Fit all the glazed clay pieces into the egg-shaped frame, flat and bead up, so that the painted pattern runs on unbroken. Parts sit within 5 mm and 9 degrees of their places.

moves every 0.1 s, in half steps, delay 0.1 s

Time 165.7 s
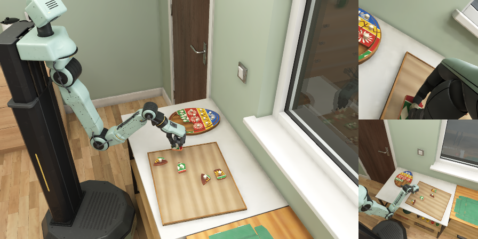C537 R494800594500600500600500501002t519541648i521571650m508553579r487550571e397795597

R528486600500494500500m500501497r500501497
R531490614501494502500
R533494620503494501500
R533498620502494499500m500500499r500501499
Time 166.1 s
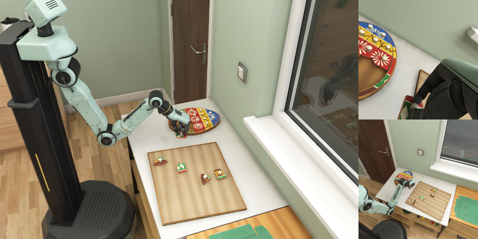C537 R501798618499600500600501505002t519541648i521571650m508554577r487551568e404793604

R532504618502494499500
R532508612502494499500
R527510598
R522510579501496497500
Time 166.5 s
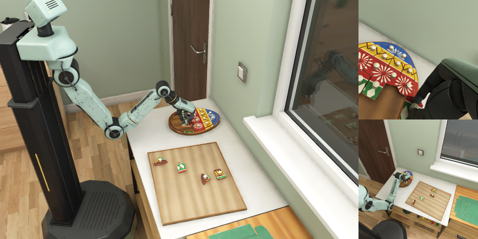C537 R508799642499600500600501509002t519541648i521571650m508554576r487551567e410789614

R515514553
R510522529
R504534512
R501538502
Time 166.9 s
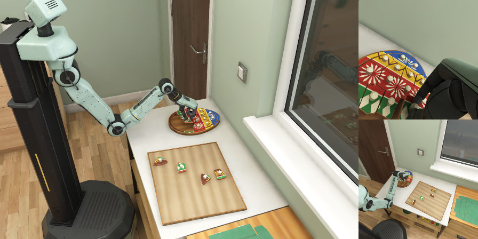C537 R510804650500600500599500510002t519541648i521571650m508554576r487551567e410789616

R499524498
hold
hold
hold
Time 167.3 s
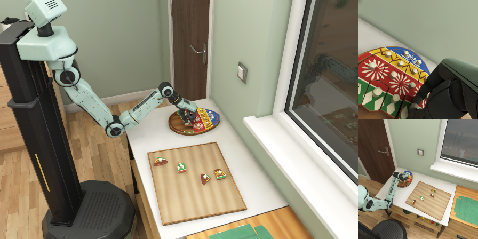C537 R510807650500600500599500510002t519541648i521571650m508554576r487551567e409790616

R500500500500504500500
R500502500500508500500t503509498
R498506501500508500500
R498508501
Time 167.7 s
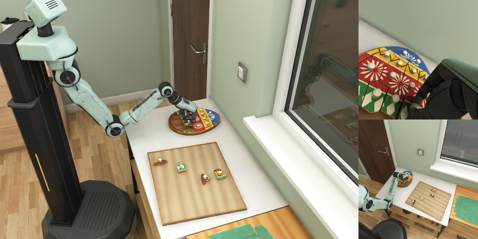C537 R510808650500600500600500506002t520541649i521570650m508554576r487551567e408790616

R500508500
R503506501
R504508503
R504508503
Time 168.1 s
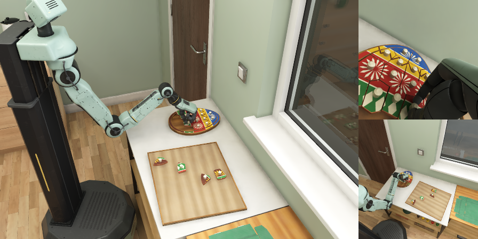C537 R510810651500600500600500505002t520541649i521570650m508554576r487551567e408790616

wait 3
Rt501507498i501494498
Rt500502500i500499500
Rt500499500i500501500
hold
Rt500499500i500501500
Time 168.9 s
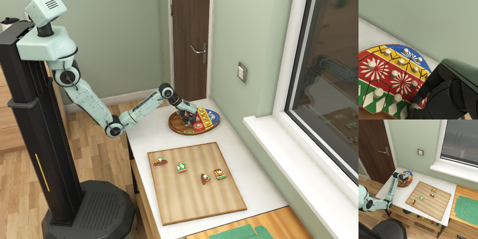C537 R511810651500600500600500505005t520539649i521572650m508554576r487551567e408790616

hold
Rt500496500i499504500
Rt500495500
Rt500497500m500500502r500499502
Ri500502500r500498506
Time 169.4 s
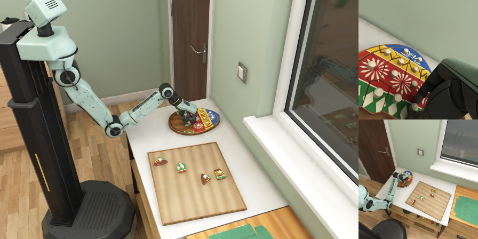C537 R511810651500600500600500505011t520535649i521576650m508554576r487551568e408790616

R500496500t500501500m500499508r500499506
R500480500m500499505r500499507
R500464496m500499508r500499506
R497464486498504501500m500500506r500499505
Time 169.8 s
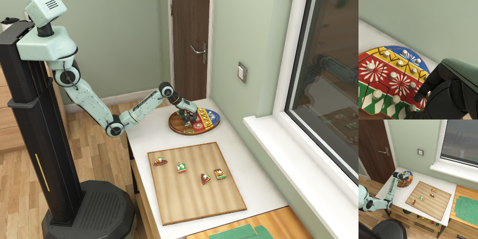C537 R511806650501600500600499505010t520536649i521577650m508552583r487549576e409789616

R495472469498508501500m500500506
R494478447500512500500r500500502
R490482422501518502500
R486484402501524502500
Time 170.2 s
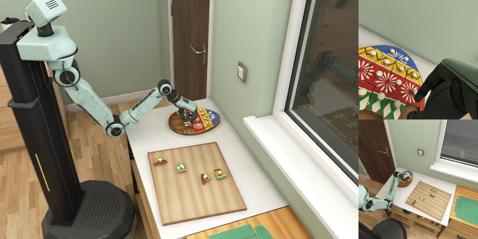C537 R509801639500600500600500496010t520536649i521577650m508552589r487549580e409790614

R485488389500526500500
R484492383498528501500
R484494383498528501500
R485498385498528501500
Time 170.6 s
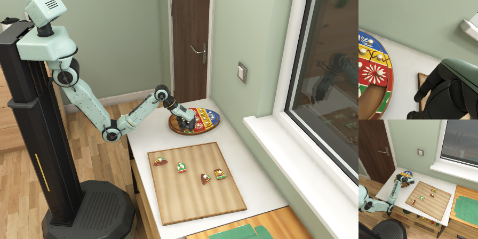C537 R505799614500600501597500475010t520536649i521577650m508552589r487549580e406792606

R484500383498528501500
R484504383498528501500
R484506383498528501500
R484510383498528501500
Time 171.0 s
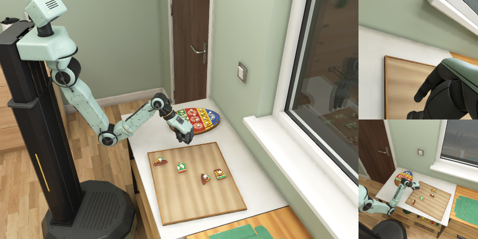C537 R502799588500600501589500455010t520536649i521577650m508552589r487549580e404793599

R486512388498526501500
R487512403498524501500
R490510422498520501500
R494510447497512499500
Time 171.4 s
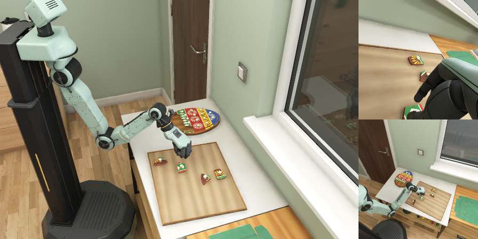C537 R499802567500600501580501440010t520536649i521577650m508552589r487549580e403793594

R496514470497508499500
R498520487
R499520498
R500512500
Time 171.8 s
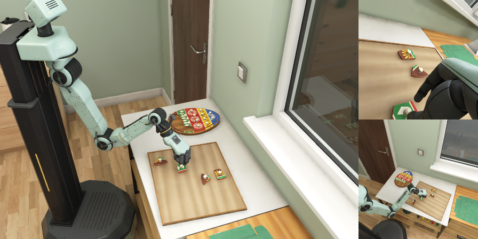C537 R498806563500600500578500437010t520536649i521577650m508552589r487549580e401794593

hold
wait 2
R500502500
R498506501
R499510503
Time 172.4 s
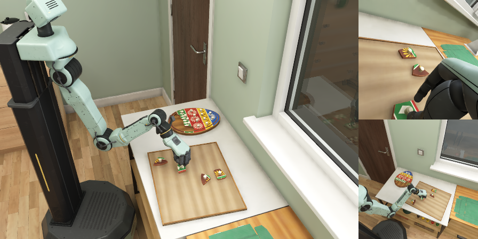C537 R498807563500600500578500437010t520536649i521577650m508552589r487549580e400794594

R501510502
R500510500
R498510501
R498508501
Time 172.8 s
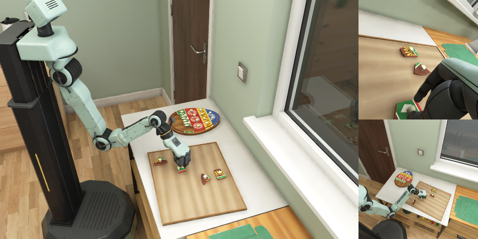C537 R498809563500600500578500437010t520536649i521577650m508552589r487549580e399794594

R500508500
R500508500
R500508500
R500506500
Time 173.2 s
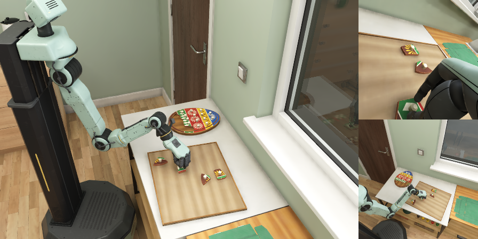C537 R498811563500600500578500437010t520536649i521577650m508552589r487549580e398795594

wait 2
Rt500502500i500499500
Rt500505500i500495500
Rt500506500i500494500
Rt500506500i501494500
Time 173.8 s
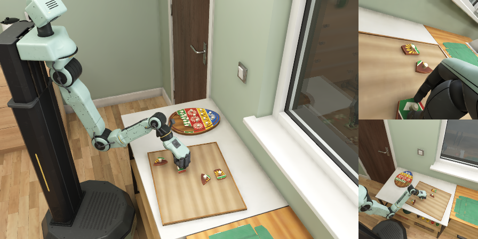C537 R498811563500600500578500437006t520539649i521574650m508552589r487549580e398795594

Rt500505500i501494500
Rt500504499i501496499r500500499
Rt501507497i501492497m500500497r500500497
Rt501511496i502489496m500500496r500500496
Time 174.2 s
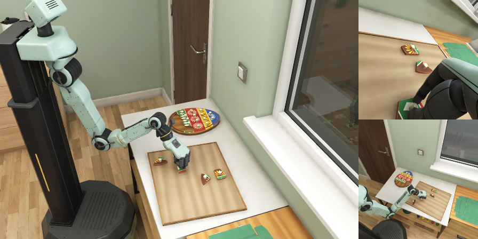C537 R498811563500600500578500437002t520541649i521571651m508552589r487549579e398795594

hold
R500482500t501511497m500500496r500500497
R500460500m500500496r500500497
R502452508500496500500m500500496r500500497
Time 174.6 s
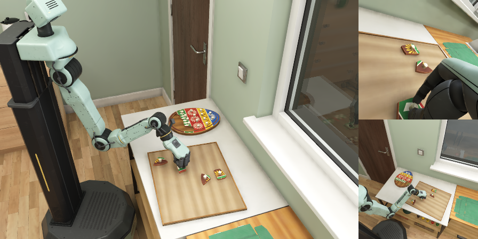C537 R498808563500600500578500437001t519541649i522571650m508553584r487549575e400794594

R502458521500490500500t502511497m500500496r500500497
R506466544500478500500m500500496r500501497
R511474566501464502500
R514482589501452502500m500501497r500501497
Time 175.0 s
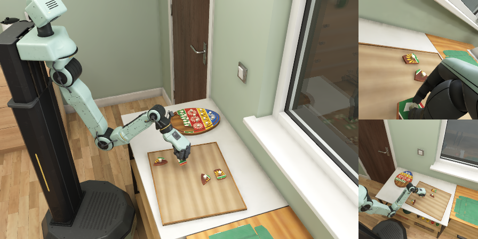C537 R499800570500600500585500447001t519542649i522571650m508553579r487549571e403793595

R517488610500442500500
R517490619502438499500
R516494622502436499500r500502498
R518498621502436499500
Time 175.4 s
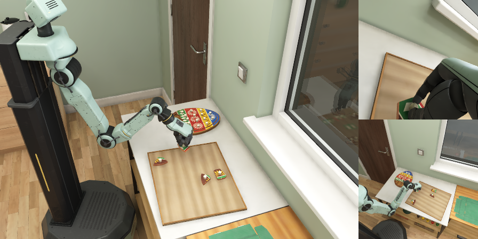C537 R503797594500600499599500488002t519542649i522571650m508554576r487550569e405792598

R518502621503436501500
R518506621503438501500
R518508621502438499500
R516510608502442499500
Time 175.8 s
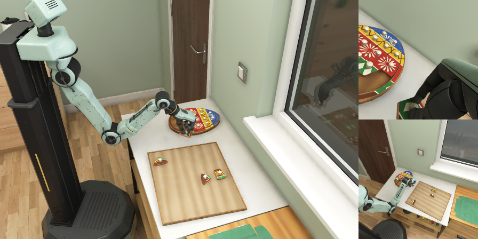C537 R507798620500600499593501536002t519542649i522571650m508554576r487552567e411790603

R515510591503452501500
R509512567504464500500
R506518544504476500500
R504528521502488499500t503511497m500500499
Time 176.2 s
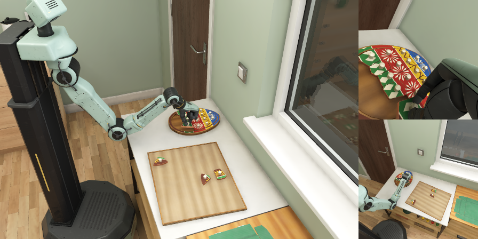C537 R509801638500600499577501564002t519542649i522571650m508554576r487552567e416787606

R501538506
R498532501
R500514500
hold
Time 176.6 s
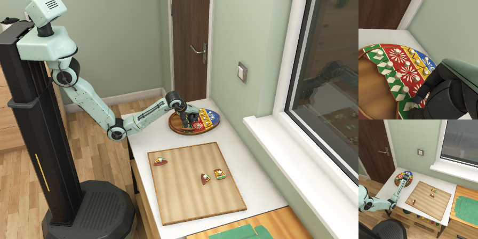C537 R509807640500600500574500567002t520542649i522571650m508554576r487552567e414788606

hold
hold
R500502500500504500500
R500504500500508500500
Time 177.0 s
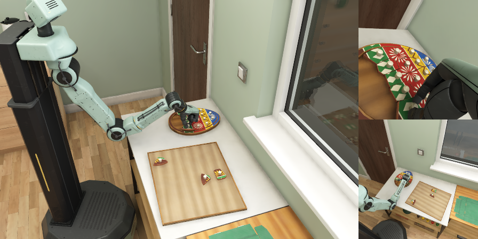C537 R510807640500600500575500566002t520542649i522571650m508554576r487552567e414788606

R500504500
R500506500500502500500
R502508499
R503508501
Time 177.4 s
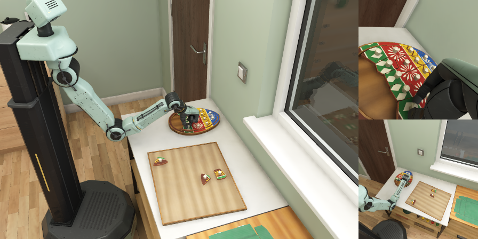C537 R510809640500600500577500564002t520542649i522571650m508554576r487552567e413789606

R503506501
R500506500
R500504500
R500502500
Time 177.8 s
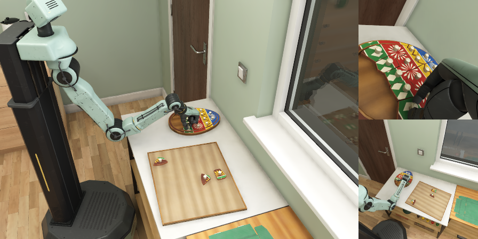C537 R510810640500600500577500564002t520542649i522571650m508554576r487552567e413789606

hold
hold
Rt502507498i500493498
Rt500502500i500498500
Rt500499500i500501500
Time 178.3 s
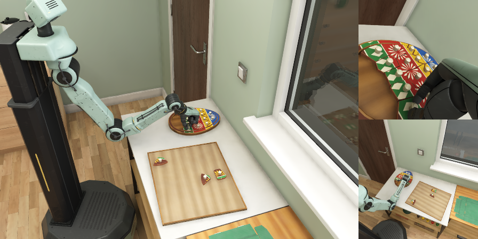C537 R510810640500600500577500564002t520541649i522571650m508554576r487552567e413789606

hold
Rt500499500i500501500
Ri500501500
Rt501496500i500504500
Rt500495499i499505499m500499505r500498504
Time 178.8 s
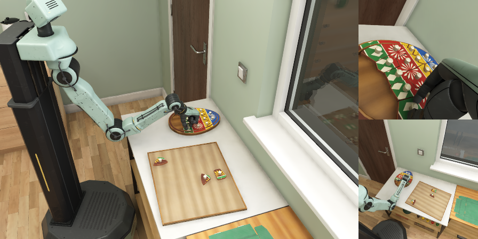C537 R510810640500600500577500564006t520539649i522574651m508554575r487552567e413789606

Rt500497500i499503500r500497507
Rt499499500m500499509r500497509
R500494500m500500507r500499507
R500478500r500500505
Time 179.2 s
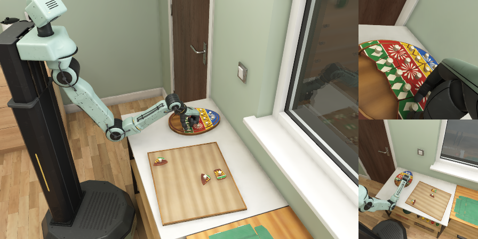C537 R510810640500600500577500564010t520535649i521577651m508552585r487548576e413789607

R501466497m500500503r500500503
R502466486500502500500m500500503
R505472470
R510478448500504500500m499500502
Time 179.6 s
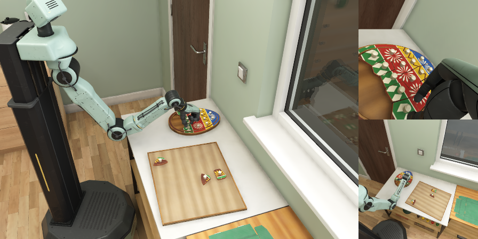C537 R510803637500600500578500563010t519535649i521577651m508552588r487549579e415788606

R512482427500508500500
R516486407500510500500m500500501
R518488393500510500500
R519492387500510500500
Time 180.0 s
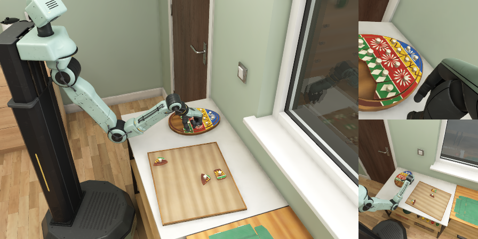C537 R514800617501600500582499558010t519535649i521577651m508552589r487548579e418786599

R520494389500510500500
R520496389498510501500
R520496389498510501500
R519500387498510501500
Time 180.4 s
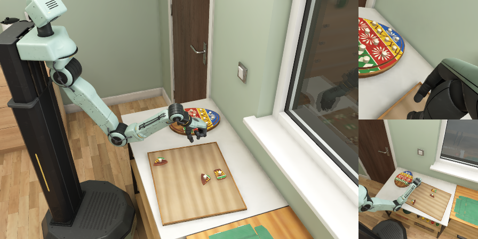C537 R518799593500600500586500551010t519535649i521577651m508552590r487548579e422783589

R518502388500510500500
R519504390500510500500
R520506389497512499500
R520508389497512499500
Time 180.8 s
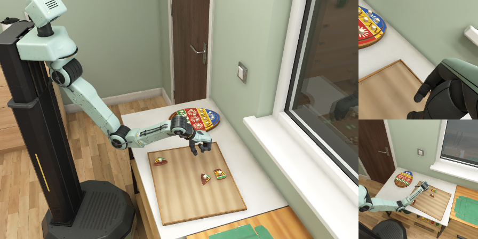C537 R523800568500600501590500544010t519535649i521577651m508552590r487548579e425779578

R519510394499510498500
R517508409499508498500
R512508427498506501500
R509510451497504499500
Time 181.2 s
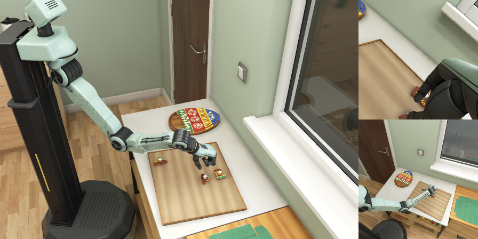C537 R526802547500600501592500539010t519535649i521577651m508552590r487549579e429773568

R504514473497504499500
R504518489
R501518497
R498512501
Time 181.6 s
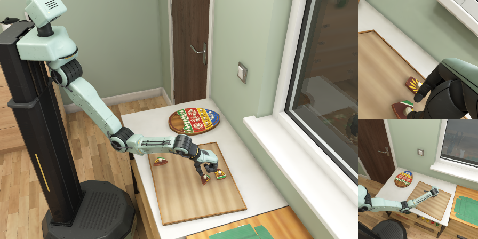C537 R527805544500600500593500537010t519535649i521577651m508552590r487549579e429772567

hold
hold
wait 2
R500504500
R500506500
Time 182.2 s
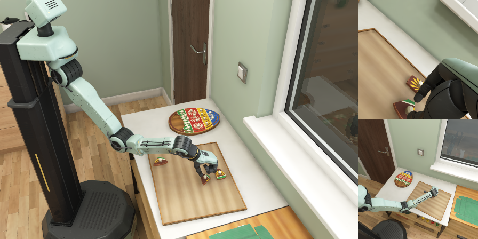C537 R527806544500600500593500537010t519535649i521577651m508552590r487549579e428773567

R500508500
R500510500
R501510502
R501510502
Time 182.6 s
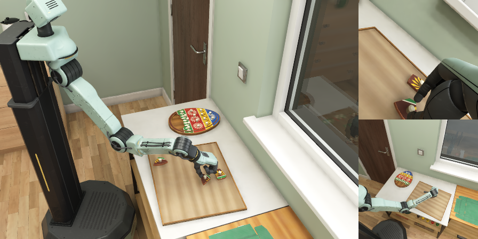C537 R527808544500600500593500537010t519535649i521577651m508552590r487549579e428773568

R500510500
R500510500
R500510500
R500510500
